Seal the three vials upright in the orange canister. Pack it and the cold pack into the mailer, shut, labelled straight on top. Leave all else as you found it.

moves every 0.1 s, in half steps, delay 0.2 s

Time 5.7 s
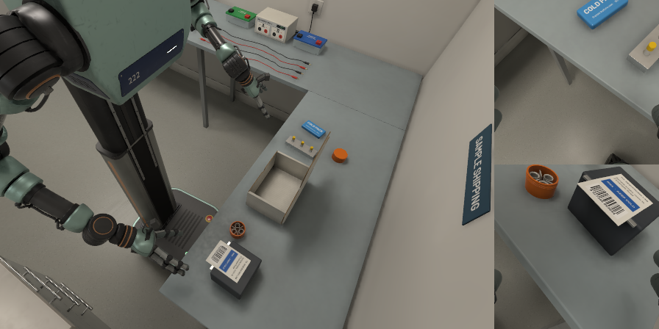C554 R466705315582556497525459412126t500425646i512574647m488574647e360623341 L535685468557581516511512401126t500575645i512426647m488426647e455609516

hold
R500506500 L500504500e500506500
R500518500e500520500 L500518500e500520500
R500532500e499534498 L500534500e500534500
R499538498e499540498 L499540498e503540501
R499534498e499536498 L499532498e503534501
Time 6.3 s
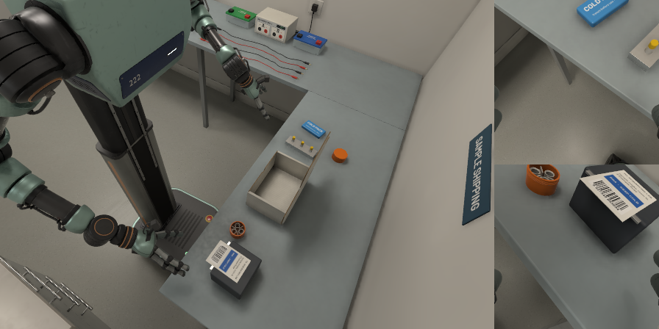C554 R466707315582556497525459412126t500425646i512574647m488574647e360625341 L535688469557581516511512401126t500575645i512426647m488426647e455610516

R500518500e500520500 L500516500e503518501
hold
hold
hold
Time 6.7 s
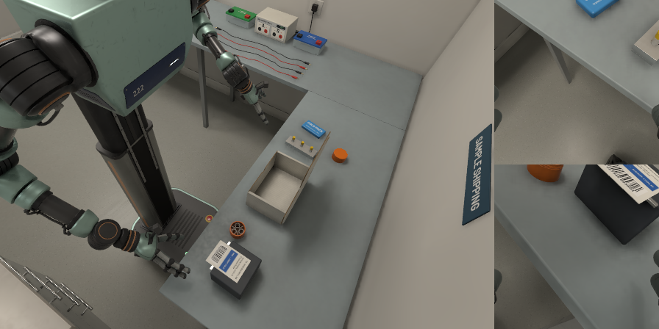C554 R466713315583556497525459412126t500425646i512574647m488574647e360632340 L535693468557581516511512401126t500575645i512426647m488426647e455617517

hold
R508480504505500502500 L507494474496508500500t500494500i500506500m500506500
R514458508513498506500 L517488447491514499500t500488500i500512500m500512500
R516444509516498509500 L521482430489520498500t500488500i500512500m500512500
R518440508518500508500 L521480424488522496500t500490500i500511500m500511500
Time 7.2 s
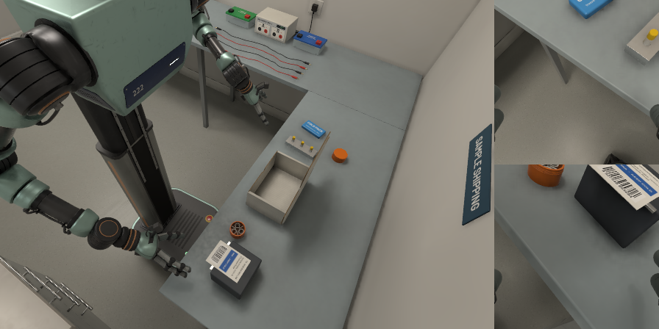C554 R467710316582557499526462411126t500425646i512574647m488574647e359631340 L536693465558581512507510401125t500572646i512430647m488430647e455618516

R521434509518500508500 L523480419486522497500t500493500i500511500m500511500
R525422514523498511500 L527478407484526497500t500495500i500511500m500511500
R527410516526498512500 L530474397482530496500t500495500i500509500m500509500
R530406517526500514500 L535472387480534497500t500494500i500504500m500504500
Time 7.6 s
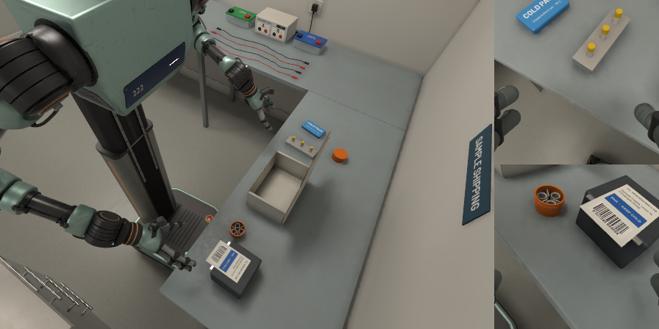C554 R470699318578562507529473408126t500425646i512574647m488574647e356627332 L540689450560580498494502400100t500560646i512443647m488443647e451627508

R527416516526500512500 L536474384480534497500t500492500i500503500m500503500
R521432511521500509500 L535474387479534495500t500497500i500505500m500505500
R514454508513500506500 L531474395482532496500t500501500i500502500m500502500
R507476506507500502500 L525478418486524497500t500499500
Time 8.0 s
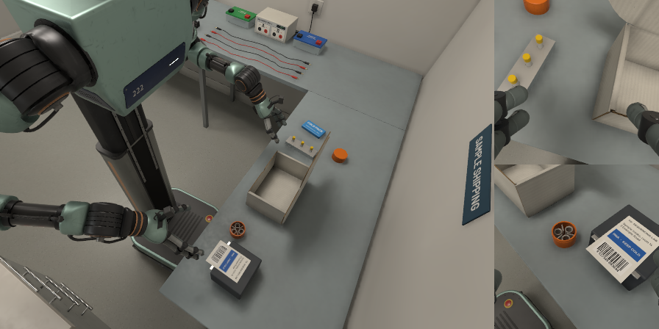C554 R476679322572567521532495405126t500425646i512574647m488574647e358619312 L548683423558576470468487406083t500552646i512451647m488451647e452640493

L517484442489518498500t500488500i500508500m500508500
L507494474t500497500i500499500m500499500
R499498503
L499498503
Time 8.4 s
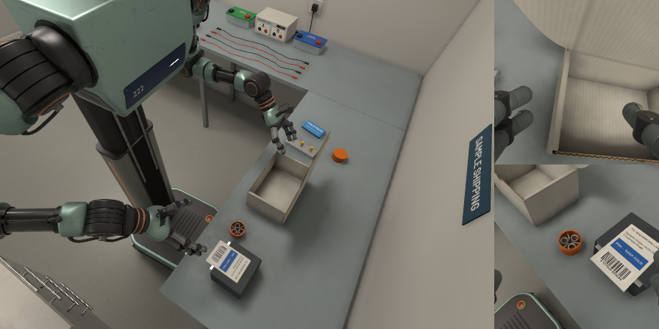C554 R478674323570567524532500405126t500425646i512574647m488574647e360615302 L552679407554571455454480414078t500549646i512454647m488454647e456648478

hold
hold
L498500501 B498499494
B495498484
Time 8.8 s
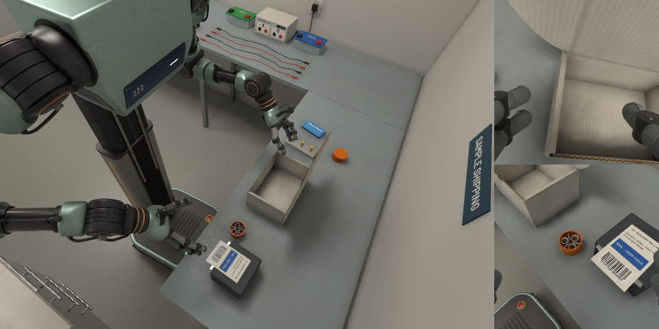C554 R478674323571567524532500405126t500425646i512574647m488574647e360615302 L553679406553571454453479414079t500549646i512453647m488453647e456649477

B492497471
B488496459
B485495447
B482494438
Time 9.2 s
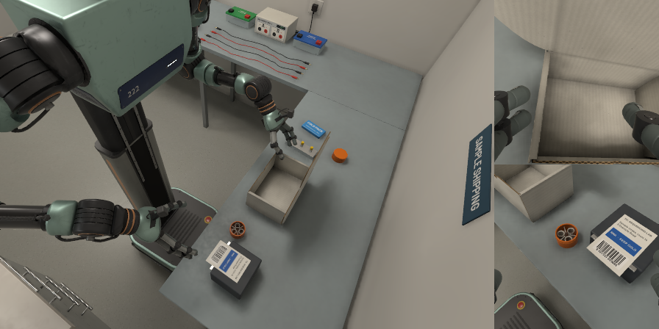C554 R471674320572567519526500403126t500425646i512574647m488574647e354615306 L550679399550571451448479417079t500549646i512452647m488452647e457649476

B480493431
B478493425
B478493423
B478493423
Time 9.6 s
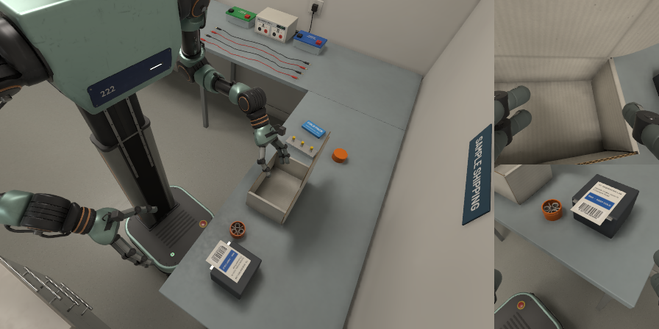C554 R446674315574567505507500400126t500425646i512574647m488574647e330615321 L539679377540571442433479429079t500549646i512452647m488452647e462649471

B478493425
B479493427
B480494431
B483494440
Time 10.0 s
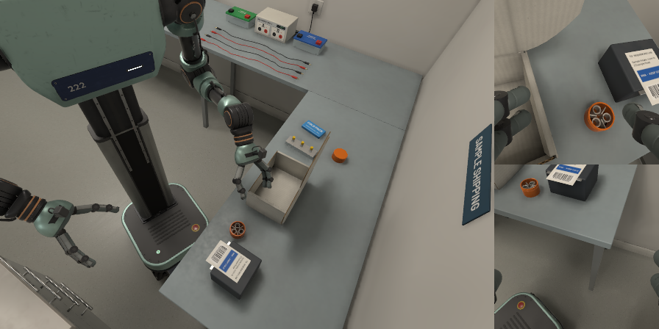C554 R415674315574567488485500401126t500425646i512574647m488574647e304615347 L519679354526571435419479445079t500549646i512452647m488452647e466649463

B486495451
B489496460
B492498473
B496498486
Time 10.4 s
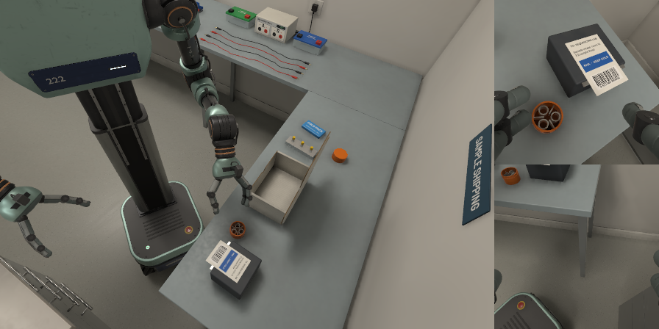C554 R392674320571567476468500405126t500425646i512574647m488574647e287615373 L502679341514571431411479460079t500549646i512452647m488452647e468649456

hold
hold
hold
hold
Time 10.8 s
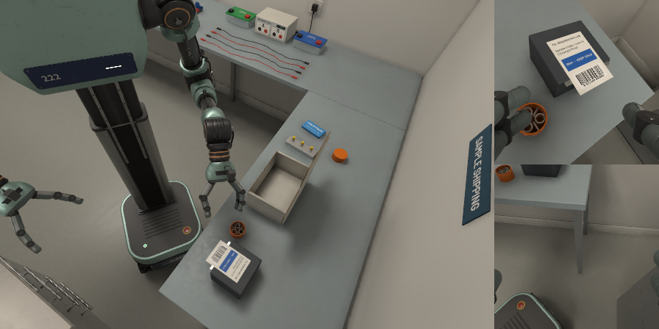C554 R387674321570567473464500407126t500425646i512574647m488574647e284615380 L498679338512571430409479464079t500549646i512452647m488452647e468649454

hold
hold
L503518509503498497500
L508540516505494492500
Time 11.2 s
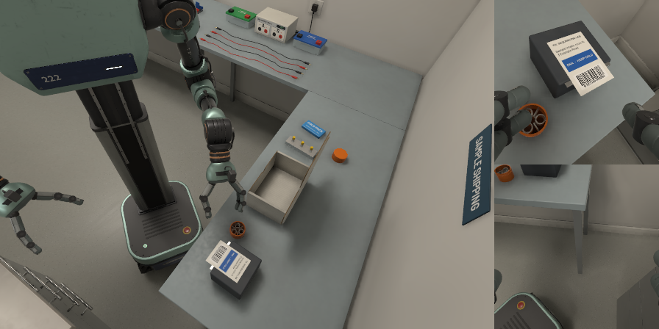C554 R388674321570567473464500407126t500425646i512574647m488574647e284615380 L498679338512571430409479463079t500549646i512452647m488452647e469649454

L513562525508490486500
L516574530509490484500
L514576533509490484500
L514572531510490486500
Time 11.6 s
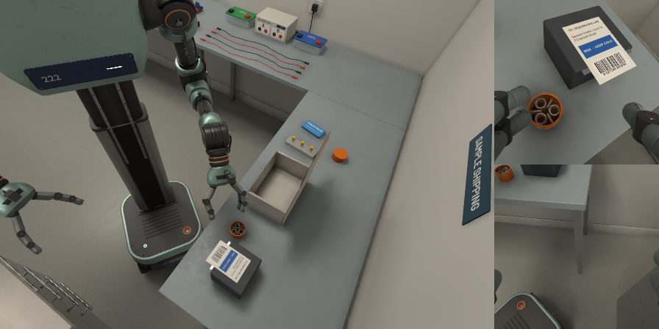C554 R388674321570567473464500407126t500425646i512574647m488574647e284615380 L501689342520573434410487458079t500549646i512452647m488452647e463649455

L513556523508492488500
L510538515505494492500
L505518507
L501506504
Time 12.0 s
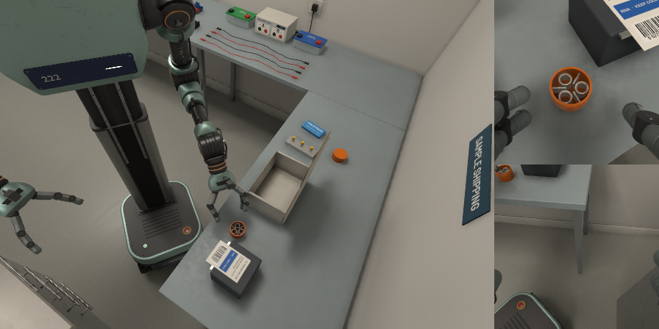C554 R388674321570567473464500407126t500425646i512574647m488574647e284615380 L504703348531574441412499453079t500549646i512452647m488452647e456649455

hold
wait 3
L503498501
hold
hold
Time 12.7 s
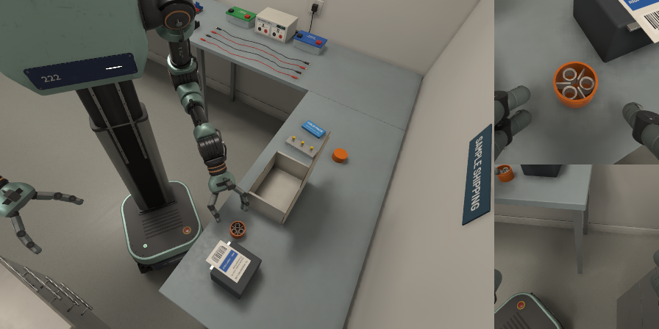C554 R388674321570567473464500407126t500425646i512574647m488574647e284615380 L504705348532574441412500452079t500549646i512452647m488452647e455649455

L500498500
hold
L502500499t500497500i500504500m500504500
L507514489t500496500
L514528475i500505500m500505500
L518538468i500505500m500505500
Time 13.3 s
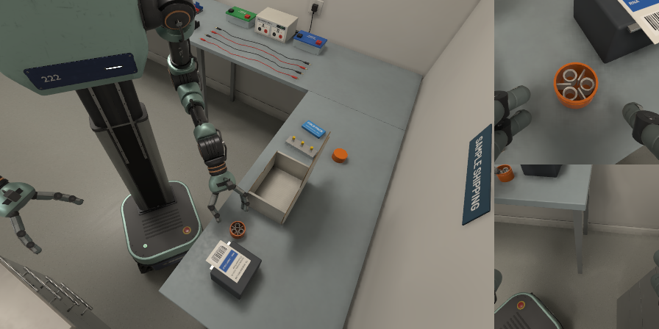C554 R388674321570567473464500407126t500425646i512574647m488574647e284615380 L504705348532574441412500452079t500549646i512453647m488453647e455649455

L520540467t500498500
L517536472
L513526478t500497500
L505514490t500499500i500502500m500502500
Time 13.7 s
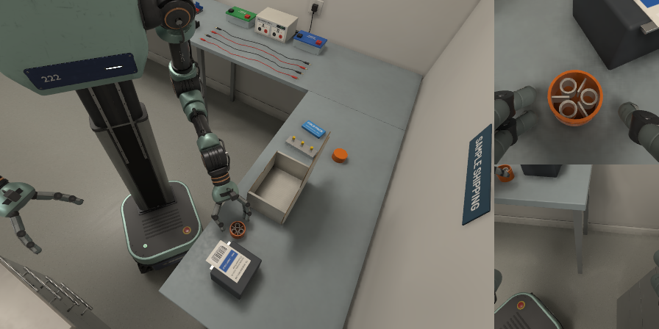C554 R388674321570567473464500407126t500425646i512574647m488574647e284615380 L508712342532574441412500452069t500545646i512459647m488459647e458651447

L502504499t500492499i500507499m500507499
Lt500498500i500502500m500502500
Li500499500m500499500
Lt500496500i500504500m500504500
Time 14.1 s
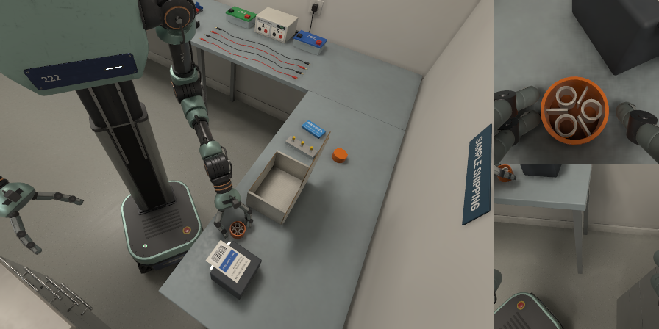C554 R388674321570567473464500407126t500425646i512574647m488574647e284615380 L509716339532574441412500452064t500542646i512461647m488461647e459652443

hold
hold
Lt500495500i500505500m500505500
Lt500495500i500505500m500505500
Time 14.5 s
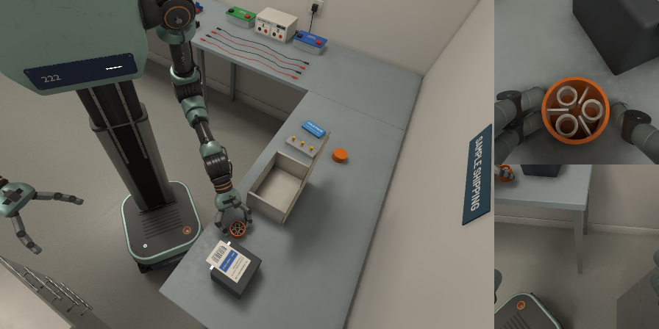C554 R388674321570567473464500407126t500425646i512574647m488574647e284615380 L509716339532574441412500452055t500537646i512465647m488465647e459652444

Lt500499500i500505500m500505500
Lt500496499i500502500m500502500
Lt500491498i500505499m500505499
Lt500485496i500508498m500508498
Lt500485497i500509498m500510498
L501494502i500511498m500511498
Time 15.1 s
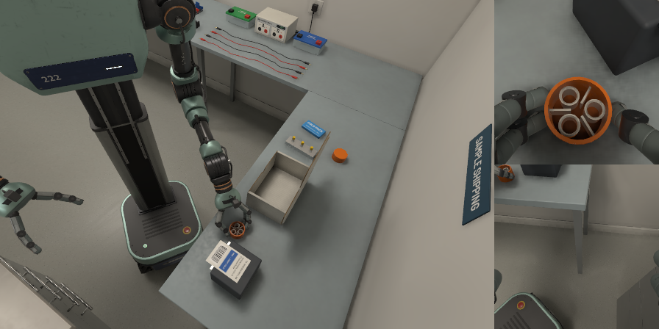C554 R388674321570567473464500407126t500425646i512574647m488574647e284615380 L509716339532574441412500452049t500535646i512469647m488468647e459652444

L499474503
L499450503500498500500
L496424501498494507500
L492408501494488517500
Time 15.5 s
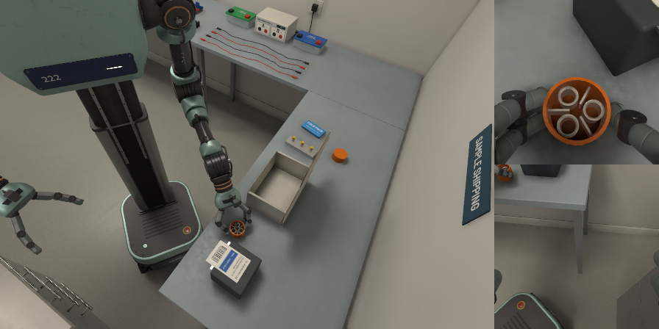C554 R388674321570567473464500407126t500425646i512574647m488574647e284615380 L509715339532574441412500452047t500533645i512469647m488468647e459652444

L485410499485474535500
L476424498479460553500
L471436498475454560500
L471444496474452563500
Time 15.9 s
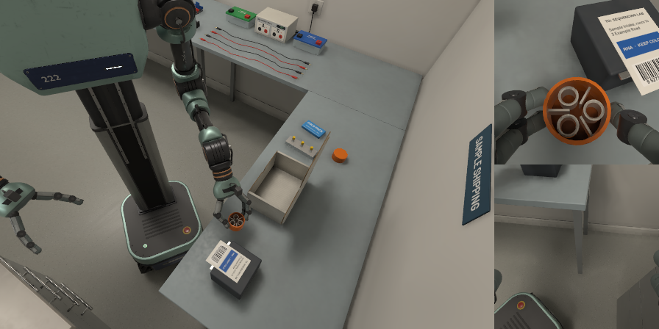C554 R388674321570567473464500407126t500425646i512574647m488574647e284615380 L508698339529575441417490446047t500533645i512469647m488468647e461651447

L473452497477456558500
L474456499477460553500
L478466499483470540500
L487476500489480528500
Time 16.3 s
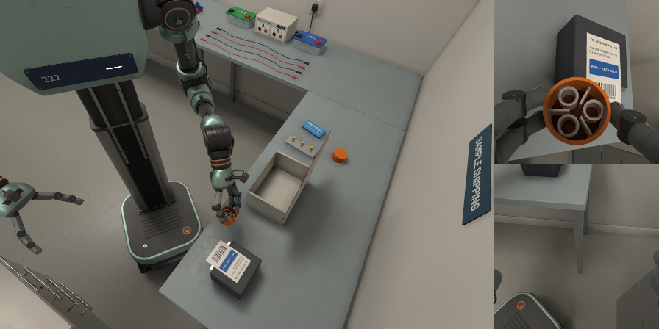C554 R388674321570567473464500407126t500425646i512574647m488574647e284615380 L501685338517575436452449428047t500533645i512469647m488468647e465650450

L494486500493490515500
L500496500498496505500
hold
hold
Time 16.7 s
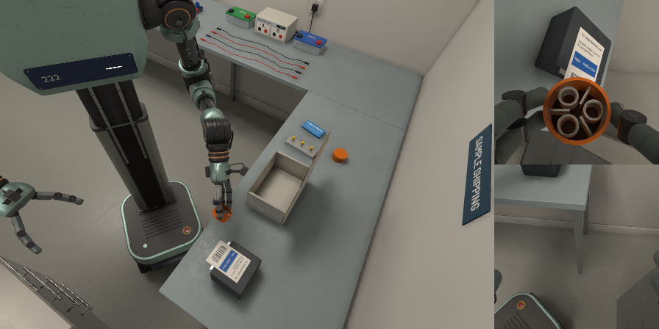C554 R388674321570567473464500407126t500425646i512574647m488574647e284615380 L497679338511571430482432428047t500533645i512469647m488468647e467649453

hold
B497504499
B492511498
B486519498
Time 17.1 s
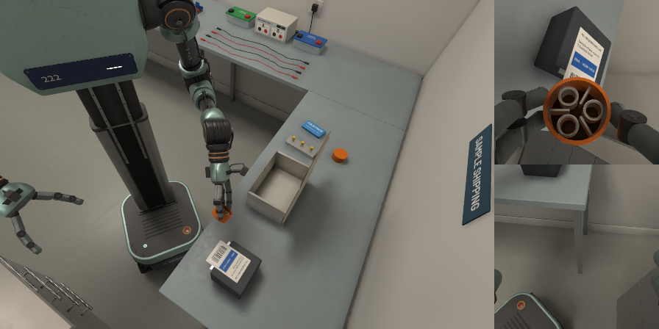C554 R388674321570567473464500407126t500425646i512574647m488574647e284615380 L497679337511571430484432428047t500533645i512469647m488468647e467649453

L503498509 B480526497
B475533495
B470539494
B466545494
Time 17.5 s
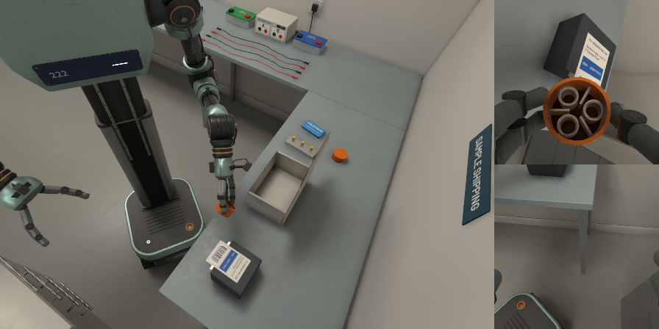C554 R391675328570567473464500407126t500425646i512574647m488574647e288615389 L501679344511571430483432428047t500533645i512469647m488468647e472649461

B463549493
B461552492
B459553492
B457556492
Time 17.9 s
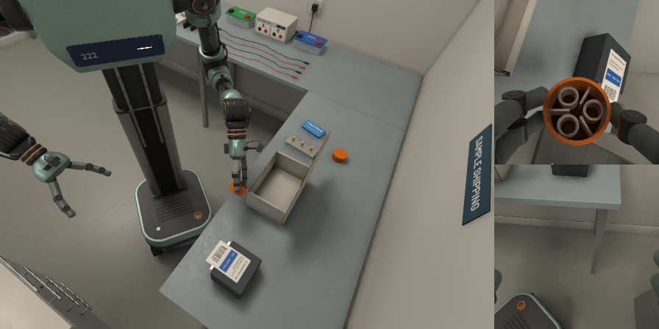C554 R401674349569567472462500407126t500425646i512574647m488574647e298615411 L511679363509571430482432429047t500533645i512469647m488468647e484649479

B458556492
B459555492
B460553492
B463548493
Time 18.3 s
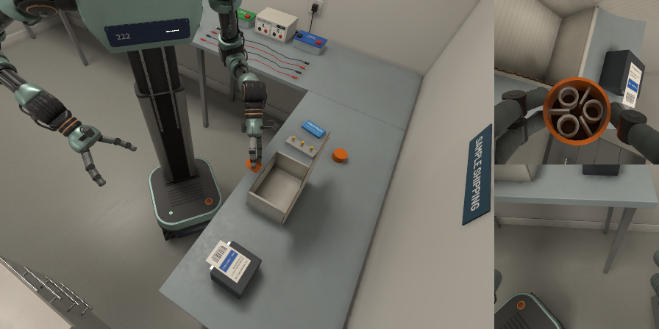C554 R413674375568567470460500408126t500425646i512574647m488574647e313615439 L524679386508571430480432429047t500533645i512469647m488468647e499649503

B466546494
B470540494
B474534495
B479527496
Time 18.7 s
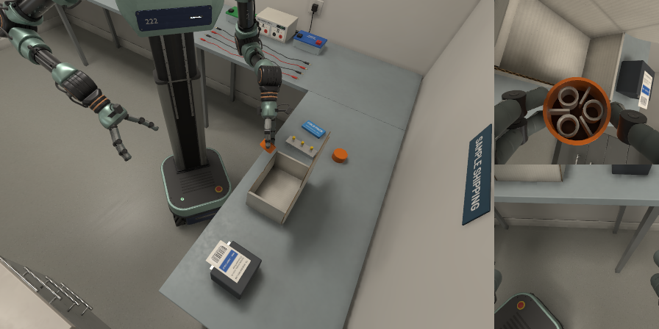C554 R426674399567567468458500409126t500425646i512574647m488574647e326615465 L536679407506571429479432430047t500533645i512469647m488468647e514649524

B484521497
B491513498
hold
hold
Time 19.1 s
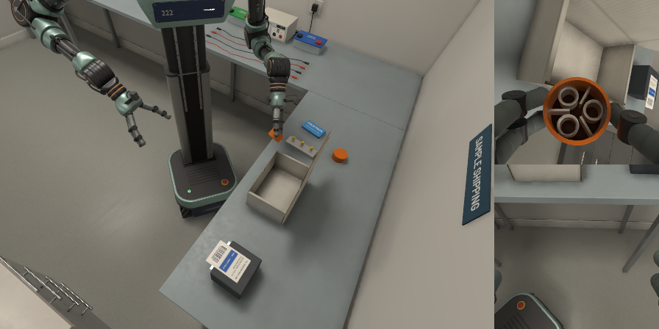C554 R433674413567567467457499410126t500425646i512574647m488574647e334615479 L544678420505571429478432430047t500533645i512469647m488468647e523649537

hold
hold
hold
hold
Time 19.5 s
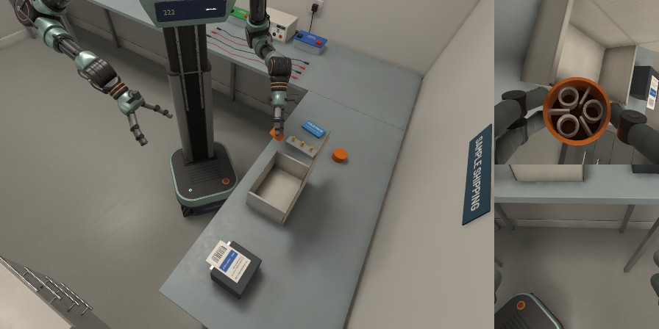C554 R434674413567567468457500410126t500425646i512574647m488574647e335615481 L544679420505571430478432430047t500533645i512469647m488468647e524649538

hold
hold
hold
hold
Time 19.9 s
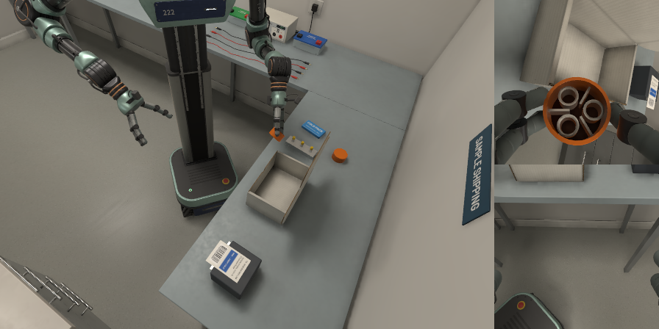C554 R434674413567567468457500410126t500425646i512574647m488574647e335615480 L544679420505571429478432430047t500533645i512469647m488468647e524649538

L521504509504500494500
L544512522508500488500
L569520532512502481500
L585528539516502475500
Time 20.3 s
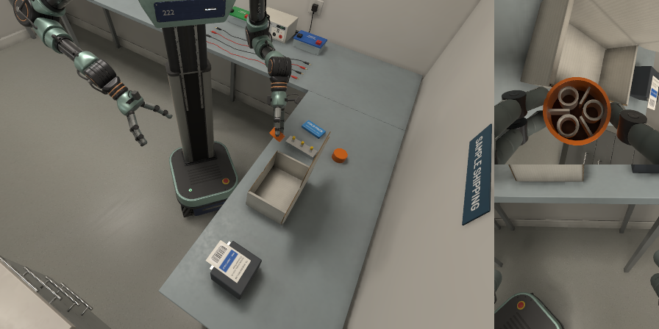C554 R434674413567567468457500410126t500425646i512574647m488574647e335615481 L545679420505571430477432430047t500533645i512469647m488468647e526649538

L594530542518500474500
L597530543520500473500
L597530543519502472500
L598530545519502470500
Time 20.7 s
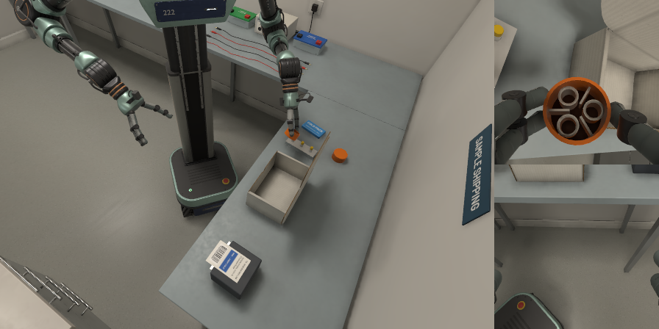C554 R434674413567567468457500410126t500425646i512574647m488574647e335615480 L563685428518577439466446423047t500533645i512469647m488468647e544642543

L598530547520502469500
L598530545521500471500
L598532545519500472500
L594532542519502472500
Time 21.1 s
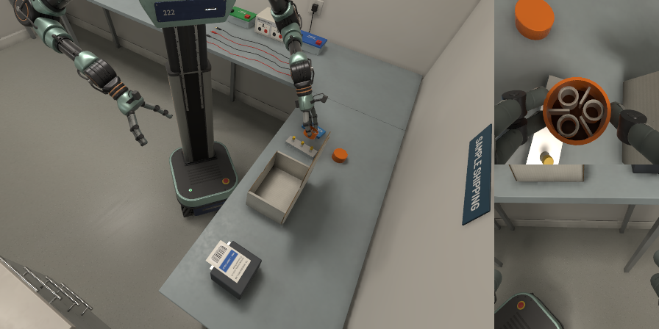C554 R434674413567567468457500410126t500425646i512574647m488574647e335615480 L585692438534579450455467417047t500533645i512469647m488468647e557634545

L590530541519502472500
L582524538516500475500
L562518528512500481500
L542512521508500486500
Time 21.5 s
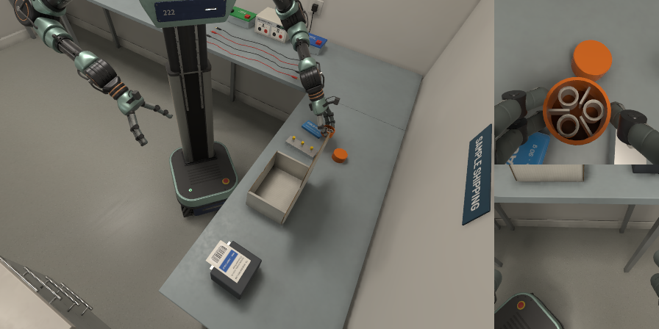C554 R434674413567567468457500410126t500425646i512574647m488574647e335615480 L606699447550577461449489414047t500533645i512469647m488468647e561631544

L519506510504500494500
L506500504
hold
hold
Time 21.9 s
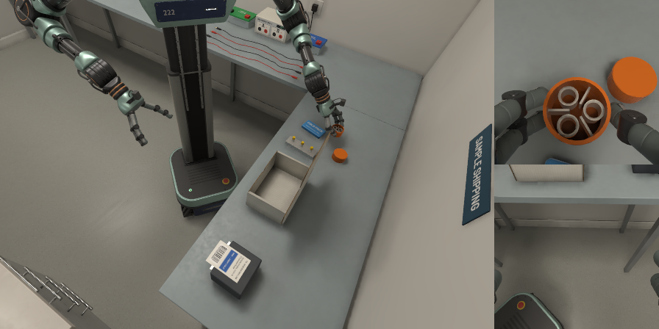C554 R434674413567567468457500410126t500425646i512574647m488574647e335615480 L616702452557574465448500414047t500533645i512469647m488468647e562631543

hold
hold
L496498501
hold
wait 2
